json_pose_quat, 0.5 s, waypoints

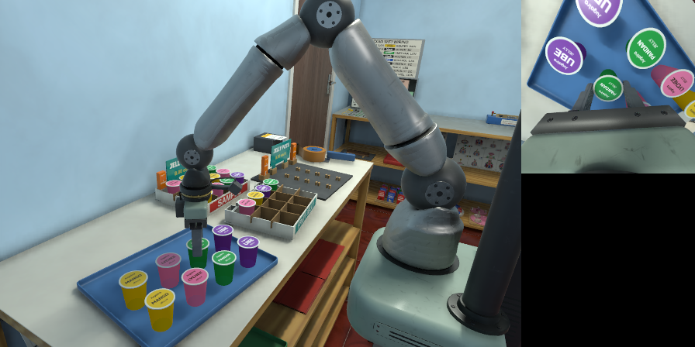R 489 190 826, 0 0 -100, -59 80 0, 53. Base. Camera 49 720 1262, 44 -83 -35, -87 -48 4
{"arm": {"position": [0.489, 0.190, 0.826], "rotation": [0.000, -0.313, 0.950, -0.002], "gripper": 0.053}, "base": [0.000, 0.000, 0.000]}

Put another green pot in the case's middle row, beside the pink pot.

{"arm": {"position": [0.488, 0.189, 0.845], "gripper": 0.040}}
